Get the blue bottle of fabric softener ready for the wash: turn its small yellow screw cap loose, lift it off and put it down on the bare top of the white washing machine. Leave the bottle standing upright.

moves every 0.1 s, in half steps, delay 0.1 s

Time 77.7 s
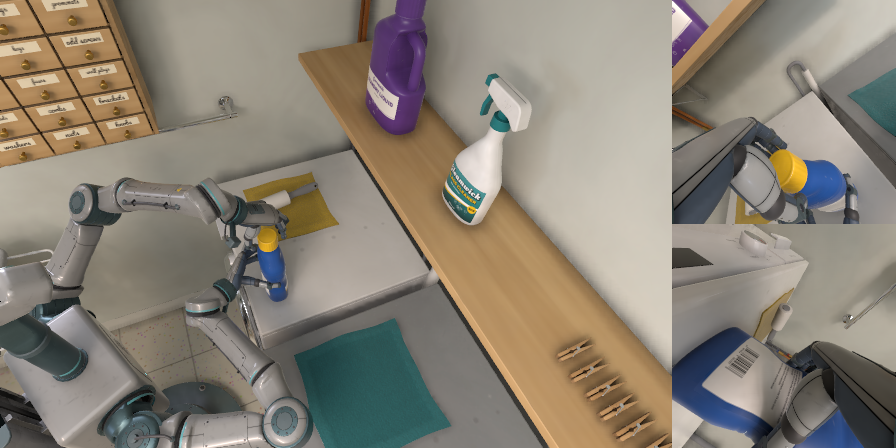C553 R466738391594516530469501595093t516483620i521593622m504593624r488597620l468623577e486722289 L468702388500600500410500456065t515492622i521413623m504413623r487412619l472412605e367686400

L497502500500592500500e523558531
L497500500500592500500
L500502500500592500500
L500500500500592500500e559526472
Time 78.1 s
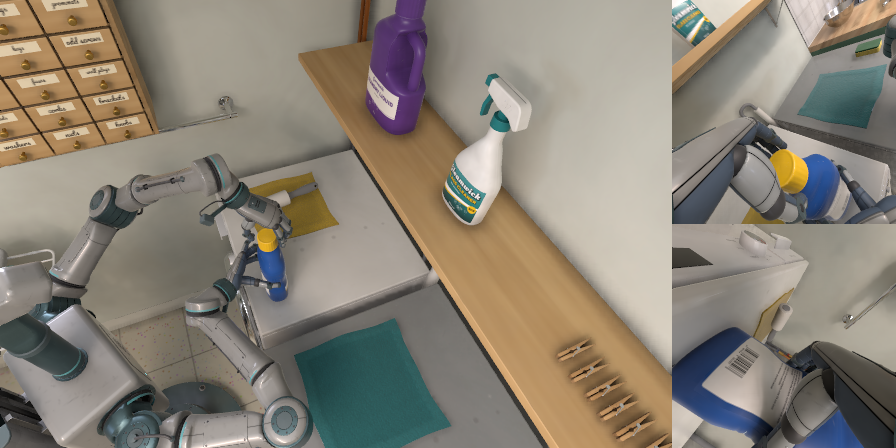C553 R466738391594516530470501595093t516483620i521593622m504593624r488597620l468623577e486722289 L467702388500600500403500524065t515492622i521413623m504413623r487412619l472412605e371698407

L498500499500592500500
L500502497502578501500
Rt497532503i499480501 L500500497502560501500
L497500497502538501500
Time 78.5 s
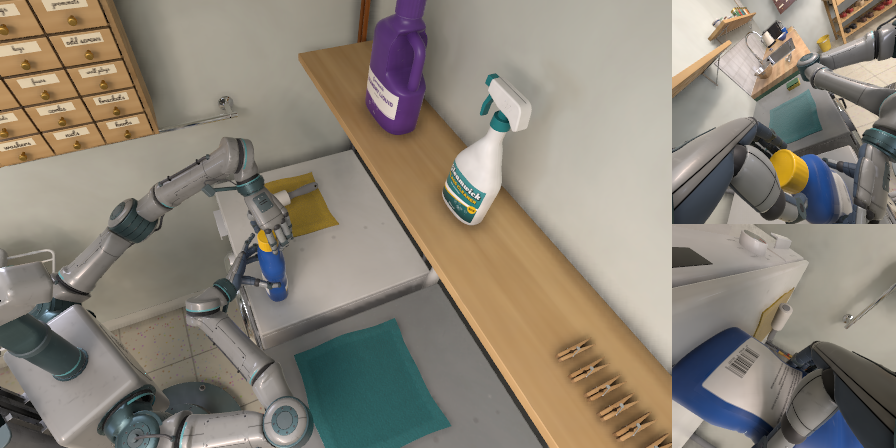C553 R466738391594516530470501595093t516483620i521593622m504593624r488597620l468623577e486722289 L467702388500600500438500578065t515492622i521413623m504413623r487412619l472412605e384700397

L498502499503514500500
hold
L499500502500500500500
hold
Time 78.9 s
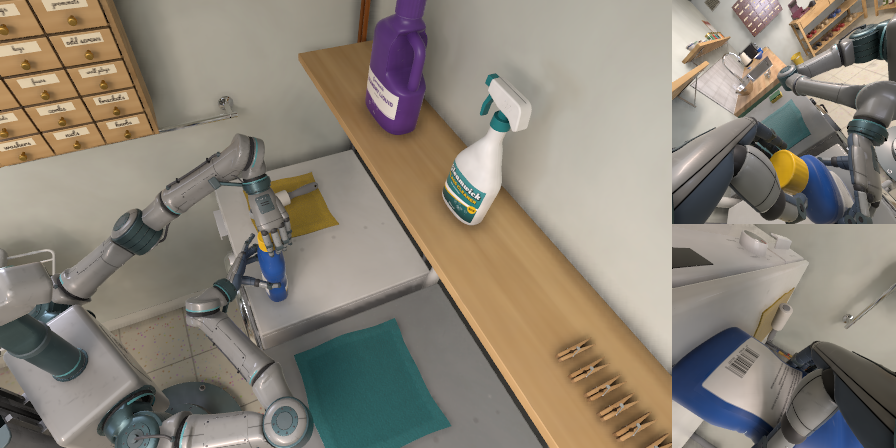C553 R466738391594516530470501595093t516483620i521593622m504593624r488597620l468623577e486722289 L467702388500600501452500588065t515492622i521413623m504413623r487412619l472412605e389698389

L500498497t500499500i500504500m500502500r500502500l500502501
Lt500489500i500514500m500512500r500512500l500511503
Li500514500m500512500r500512500
Lt500491500i500512500m500512500r500512500l501511502
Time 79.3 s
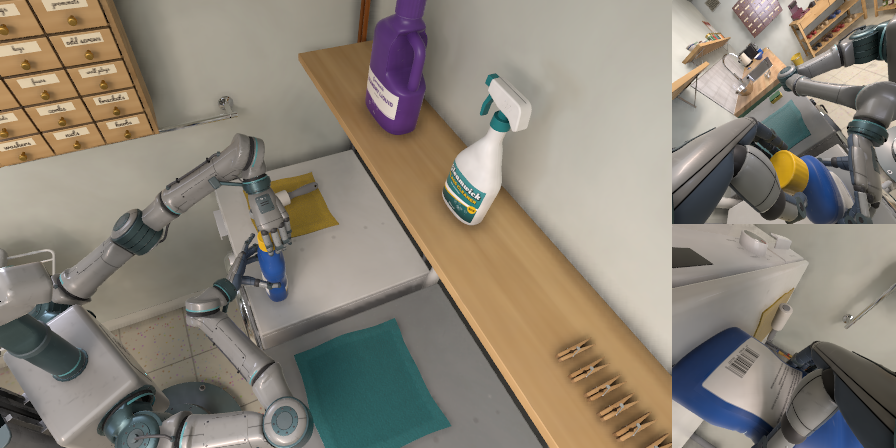C553 R466738391594516530470501595093t516483620i521593622m504593624r488597620l468623577e486722289 L467702388500600500453500588057t515489622i521418623m504417623r487416620l472416606e390698389

Lt500506500i500499500m500505500r500505500l501505501
Lt500503500i500501500m500501500r500506500l500505500
Lt501484497i500510499m500503499
Lt502467491i499519496m500509497l500502500
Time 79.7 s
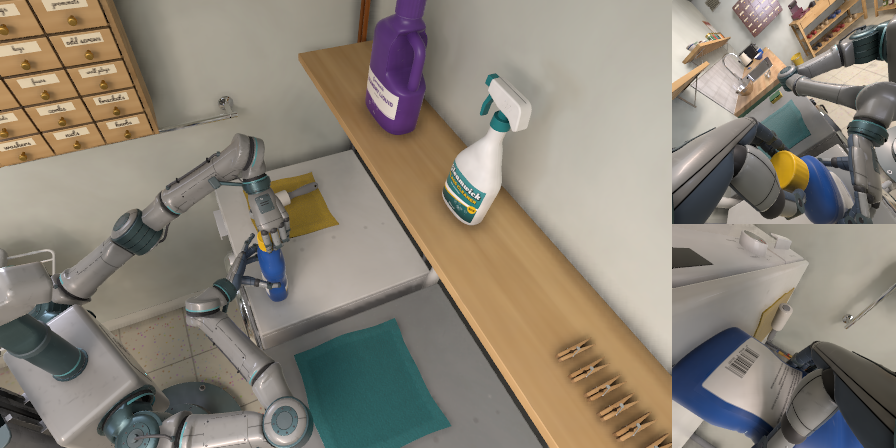C553 R466738391594516530470501595093t516483620i521593622m504593624r488597620l468623577e486722289 L467702388500600500452500588047t515487622i521425623m504425623r488429620l472427608e390698389

Lt503461487i499523495m500512496
L500500500500488500500t503464487i499523494
L501498498500474500500t503461485i500528493m501518495r500505500l500505500
L500498500500458500500e461518559
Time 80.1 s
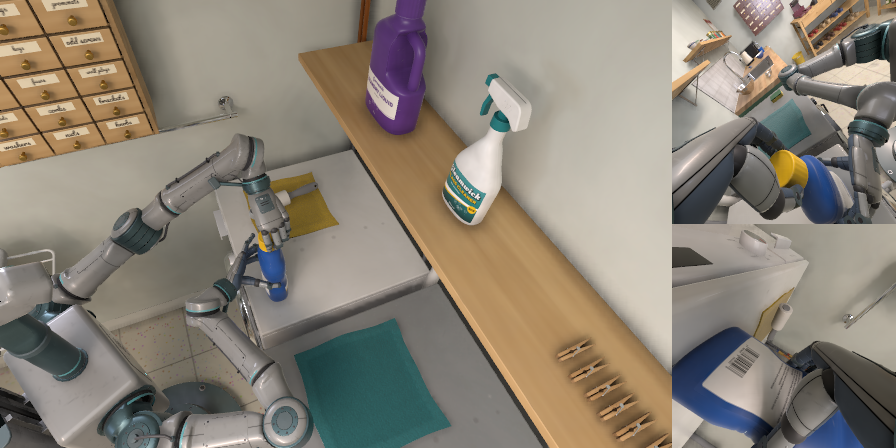C553 R466738391594516530470501595093t516483620i521593622m504593624r488597620l468623577e486722289 L467702388500600501447499585041t515482622i521426623m503425623r488431620l472428608e386699394

L501498498500442500500
L503498500498436499500t505462485i498526493m500517495r500501500
L503498500498436499500t505465488i498522495m500515496
L503498500500434500500t505469490i498520495m500513496e458490524
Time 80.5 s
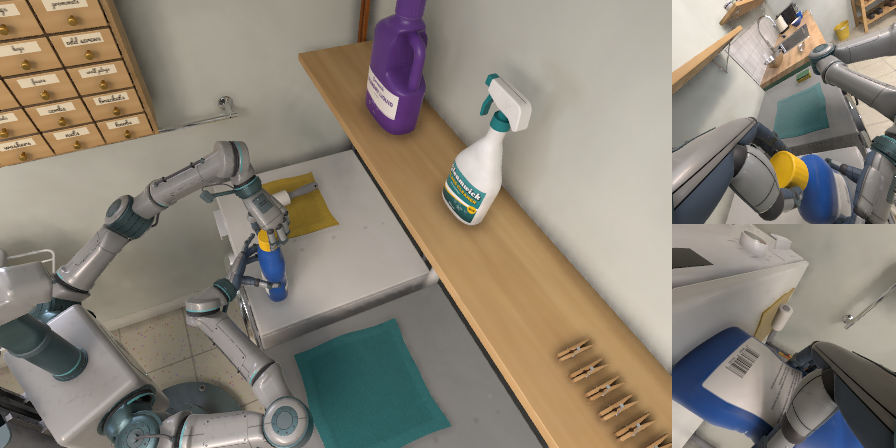C553 R466738391594516530469501595093t516483620i521593622m504593624r488597620l468623577e486722289 L468702388499600500420499560041t514483622i523428623m504427623r487434620l472433608e379700403

L502500501500434500500t505473492i498518496m501512496
L502498501500436500500t504476494i498516497m500511497
L502498501500436500500t503482496i499513498m500509498e473468495
L502498501498436499500t502480495i499514497
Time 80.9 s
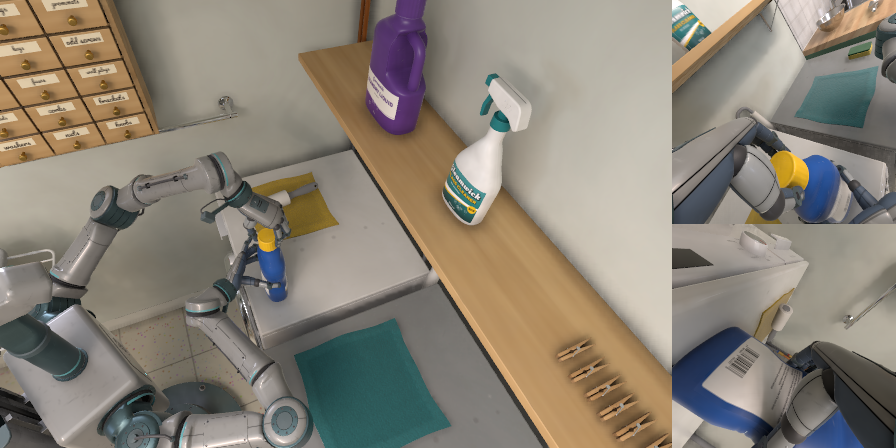C553 R466738391594516530469501595093t516483620i521593622m504593624r488597620l468623577e486722289 L468702388499600500400499508042t516484622i521428623m504427623r487435620l472433608e369694406

L502498501500434500500t502477494i499516497m501510497
L502498501500434500500t502472492i499518496m501512497e495460469
L502498501500436500500t504462486i499524494m501515495
L500498503500434500500t504461485
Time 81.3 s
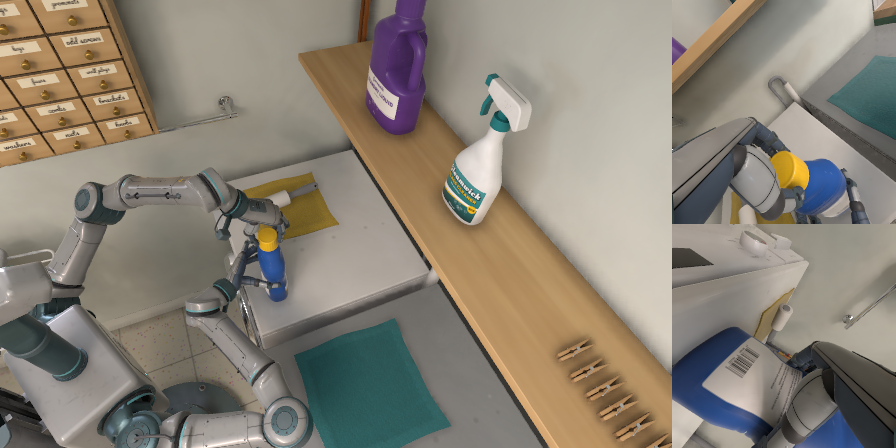C553 R466738391594516530469501595093t516483620i521593622m504593624r488597620l468623577e486722289 L468702388500600500406499466042t516484622i521428623m504427623r487435620l472433608e367687401

Ri500481502 L499496502500434500500t504459485i499527493m500517495r500503500l500503500e514464448
L499496502500436500500t503463487i499525494
L500496503500436500500t503465488i498524495m500516496
L499494502500436500500t503470491i498520496m501512497r500505499e535482433
